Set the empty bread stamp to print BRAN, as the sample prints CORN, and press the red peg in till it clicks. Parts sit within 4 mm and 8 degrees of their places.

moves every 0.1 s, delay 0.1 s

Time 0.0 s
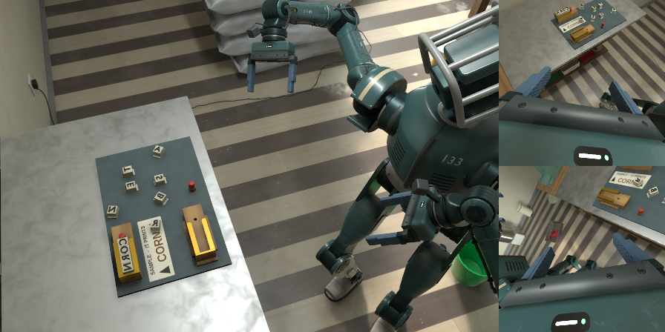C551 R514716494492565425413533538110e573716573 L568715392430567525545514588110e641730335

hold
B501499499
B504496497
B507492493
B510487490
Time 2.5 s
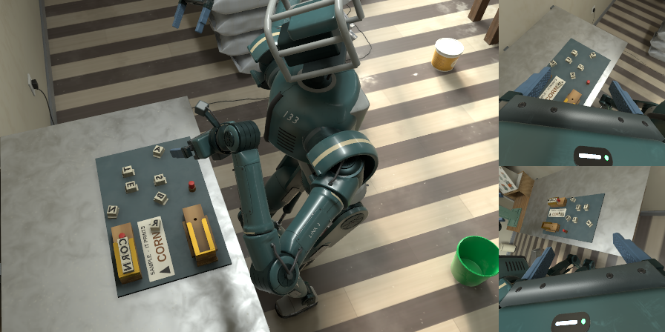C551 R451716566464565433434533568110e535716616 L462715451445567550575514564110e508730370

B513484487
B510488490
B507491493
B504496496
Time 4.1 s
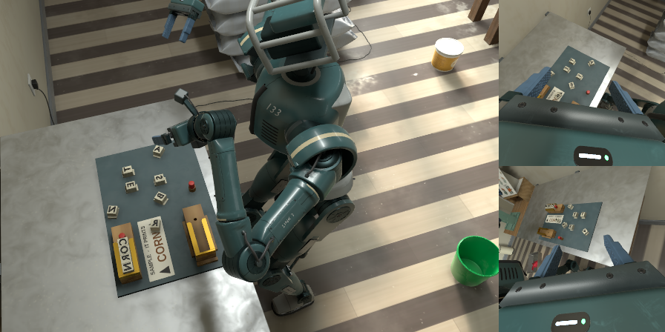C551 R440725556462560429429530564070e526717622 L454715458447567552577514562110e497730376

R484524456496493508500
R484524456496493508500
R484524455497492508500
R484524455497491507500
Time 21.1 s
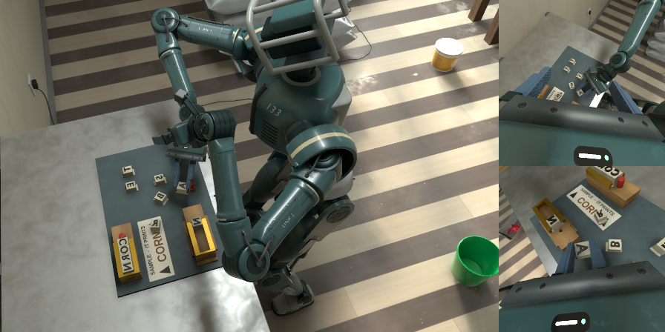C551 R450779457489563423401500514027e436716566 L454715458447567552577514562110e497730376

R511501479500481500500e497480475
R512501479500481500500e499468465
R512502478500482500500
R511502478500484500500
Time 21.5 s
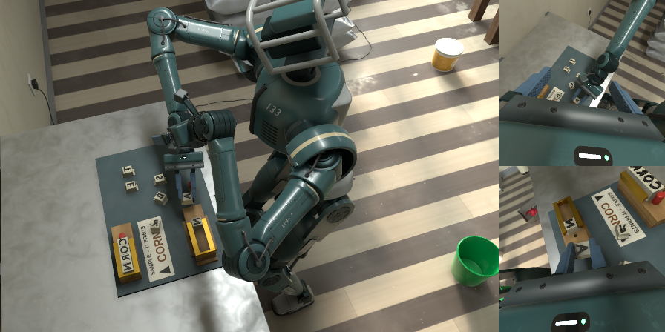C551 R455779447512563423401500485027e436704551 L454715458446567552577514562110e497730376

R510502480500488500500
R509501483500491501500
R506501490
hold
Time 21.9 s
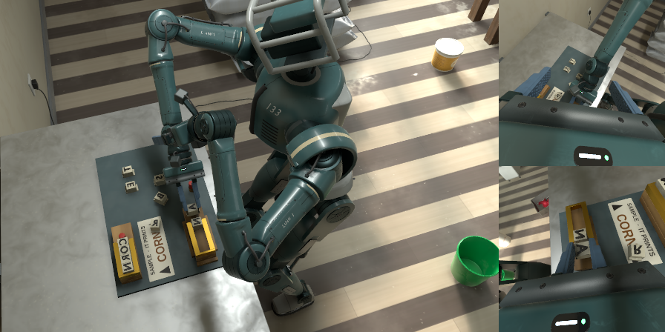C551 R459780440522563425404499471027e439697537 L454715458447567552577514562110e497730376

hold
hold
hold
R501505499
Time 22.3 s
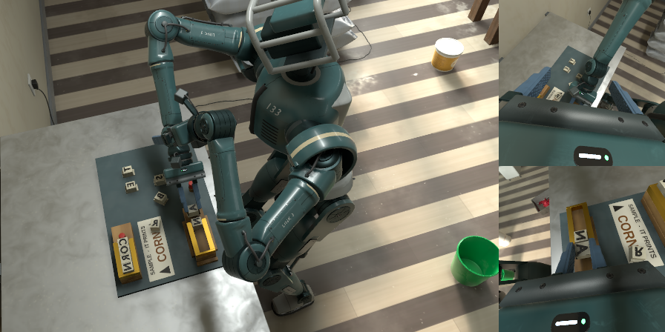C551 R459780440522563425404499471027e439697537 L454715458447567552577514562110e497730376

R501509497
R501510496
R502508496
R502504495
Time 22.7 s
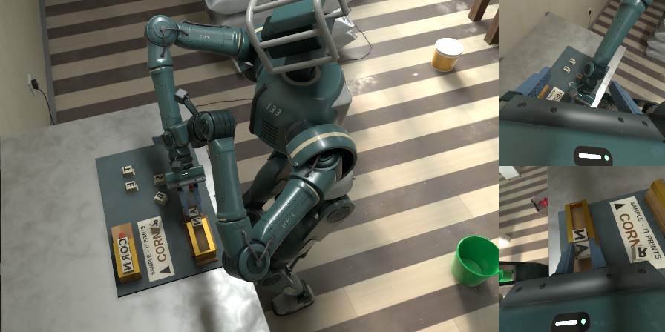C551 R459784438522563425404499471027e437702536 L454715458447567552577514562110e497730376

R502501493501500500500
R503500489
R504500487
R505500486
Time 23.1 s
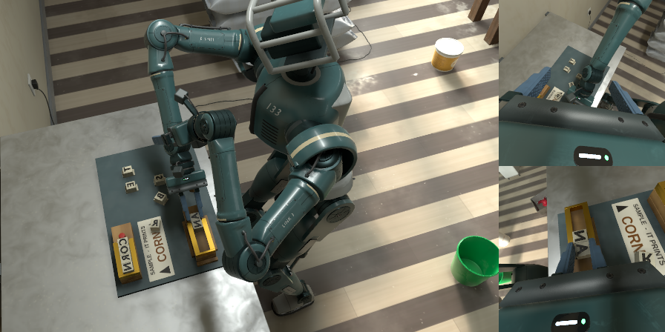C551 R461784434522564426404499471027e438701531 L454715458447567552577514562110e497730376

R504500487
R503500491
hold
hold
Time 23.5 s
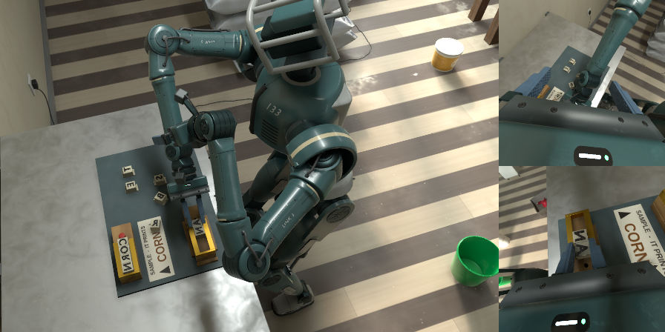C551 R462784430522564426404499471027e439702528 L454715458447567552577514562110e497730376

hold
R500500500500499500510
hold
hold
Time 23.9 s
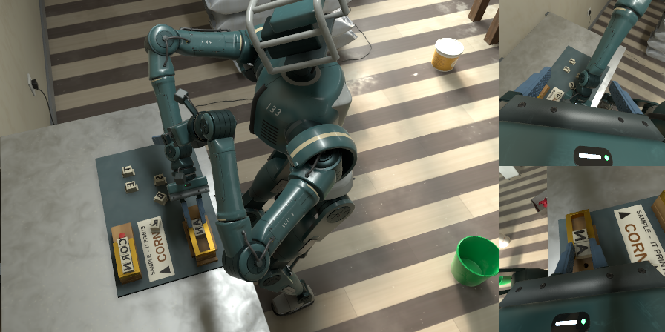C551 R462784430522563426404499471037e439701527 L454715458447567552577514562110e497730376

hold
R500497501
R498490502
R494486503500504500500
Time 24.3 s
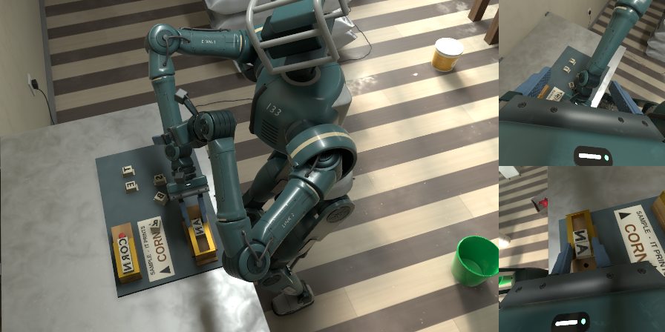C551 R461781430522563426404499471037e440699527 L454715458447567552577514562110e497730376

R490487503500510500500
R488491504501515500505e488523527
R488495504501517500500e488534525
R489498502500518500500e490538520
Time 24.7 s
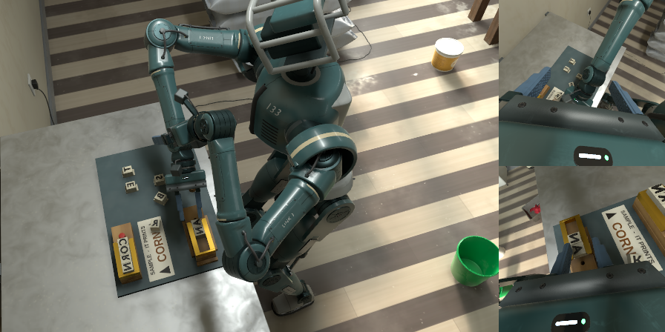C551 R456778432505564424400500494042e436707537 L454716458447567552577514562110e497730376

R489500501500519500500
R490500502501519500500
R490500502501519500500
R491501501500518500500e500517494
